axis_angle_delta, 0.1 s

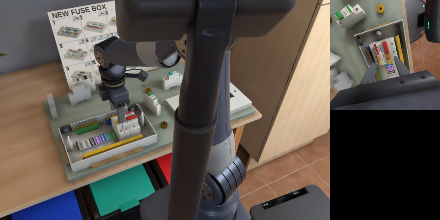R 399 164 121, 0 0 -100, -99 -11 0, 53. Camera -290 292 806, 66 -28 -70, -36 -93 3

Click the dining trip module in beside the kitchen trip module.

position: 2.1 -3.6 1.8; rotation: -0.01 -0.01 1.00 3.6; gripper: 5.3
